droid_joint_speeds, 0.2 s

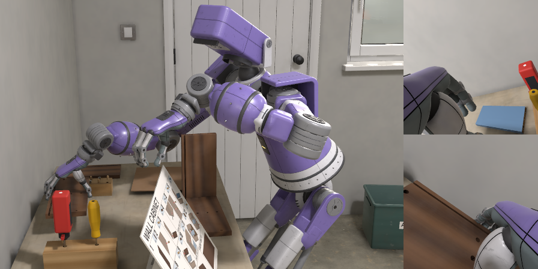R joints 78 11 -36 72 10 -78 41, 679 -111 77, 2 0 -100, 98 -19 2, 96, tips 15 -17 119, 22 113 120, 4 113 121, -13 112 119. L joints 115 76 -67 125 55 -82 62, 520 321 323, 25 6 -97, -93 -25 -26, 34, tips 15 -22 124, 21 -71 125, 4 -71 125, -13 -71 121. Torso joints 391. Base. Camera 845 1588 791, -33 -90 -29, -94 35 -1

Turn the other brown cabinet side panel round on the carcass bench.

[-0.06, -0.15, -0.02, -0.48, -0.25, 0.32, 0.27, 0.00, 0.000, 0.000, 0.000, 0.000, 0.000, 0.000, 0.000, 0.000, 0.000, 0.000, 0.000, 0.000, 0.00, 0.00, 0.00, 0.00, 0.00, 0.00, 0.00, 0.64, 0.000, 0.000, 0.000, 0.000, 0.000, 0.000, 0.000, 0.000, 0.000, 0.000, 0.000, 0.000, 0.000, 0.000, 0.000, 0.00]
